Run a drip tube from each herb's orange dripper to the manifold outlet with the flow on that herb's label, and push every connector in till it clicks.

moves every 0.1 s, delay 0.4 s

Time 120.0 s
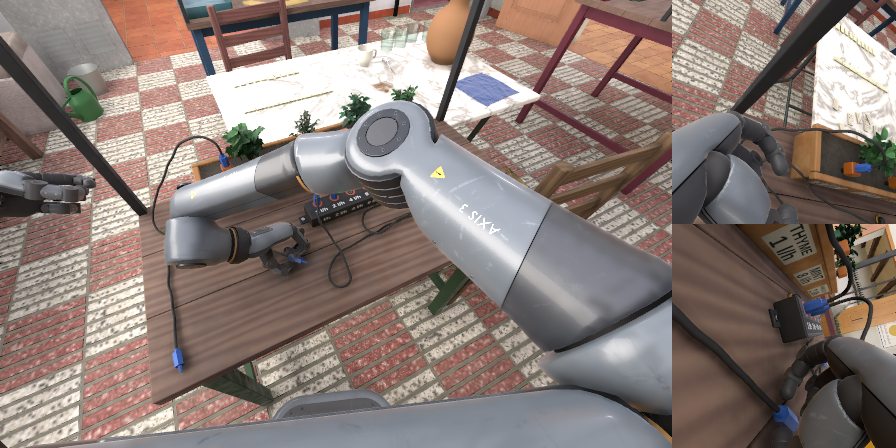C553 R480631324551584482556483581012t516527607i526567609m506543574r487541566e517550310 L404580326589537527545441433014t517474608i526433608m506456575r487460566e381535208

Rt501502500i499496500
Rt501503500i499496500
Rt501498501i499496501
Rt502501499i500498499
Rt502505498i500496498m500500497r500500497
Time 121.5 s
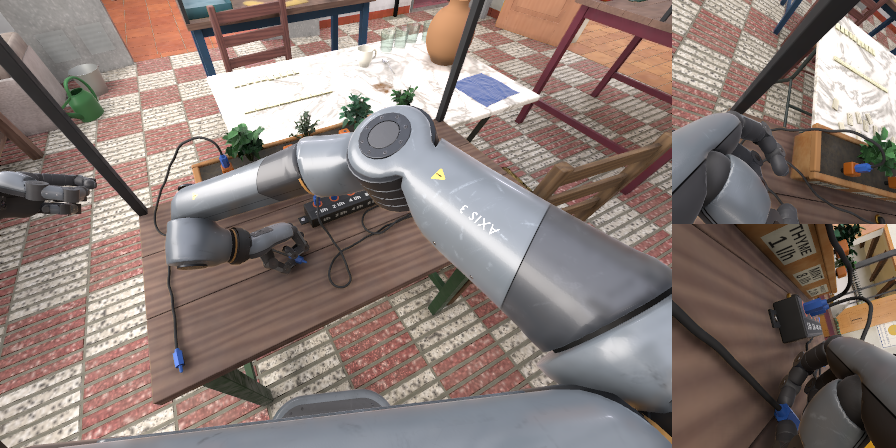C553 R481631325551584482556483581001t516533606i525558608m506544569r487541561e518551310 L404580326589537527545441433014t517474608i526433608m506456575r487460566e381535208

R520460505502498508500t502502499i500496497m500501498r500501499e526447505
R522457506503498510500t502503499i500495497e534446502
R525459510504499512500t501505499e541450499
R528465515504500513500t501506498i499494497
R531475522505502514500t501507498i499493496
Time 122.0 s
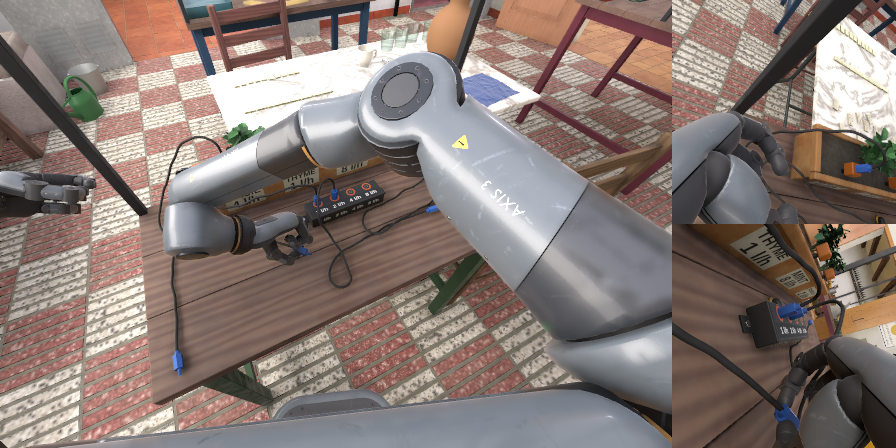C553 R485621325548586484556483581001t516533607i525557609m506544564r487542557e521536311 L404580326589537527545441433014t517474608i526433608m506456575r487460566e382535208

R533484530506504514500t502507497i500492495
R535490535505505514500
R535493537505505515500t502507498i499492496e557500495
R533495535506505515500t501504499i499494497e554505493
R529498530507505515500t501503500i499495498e546505490
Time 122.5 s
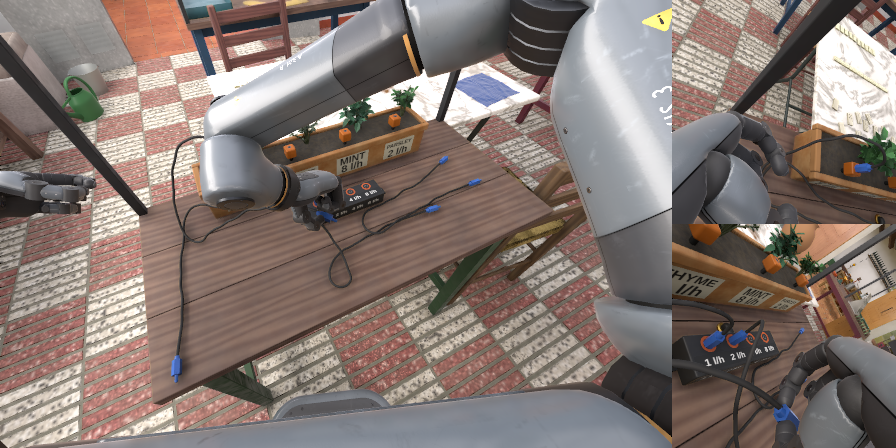C553 R498601333526596492558491581001t516533607i525557609m506545563r486543556e546513312 L404580326589537527545441433014t517474608i526433608m506456575r487460566e381535208

R521501524508505516500e537504489
R512505518508505516500m500500501r500500501
R506509513508504516500
R503511510509503516500
R501511508509503516500t502505498i500495497
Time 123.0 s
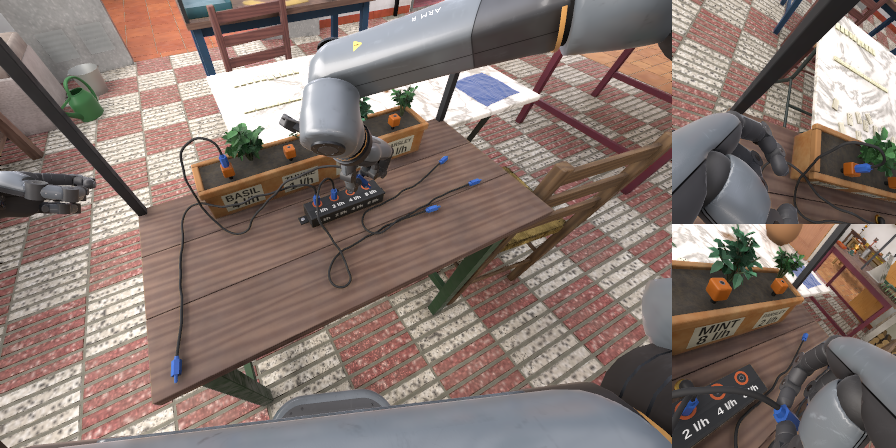C553 R514598352497600502567500574002t516533607i525557609m506545563r486543556e575512309 L404580326589537527545441433014t517474608i526433608m506456575r487460566e381535208

R501512508509503516500t502504498
R501512507509503516500
R500513506509503517500
R499515505508502516500t501504499
R499515504508501514500
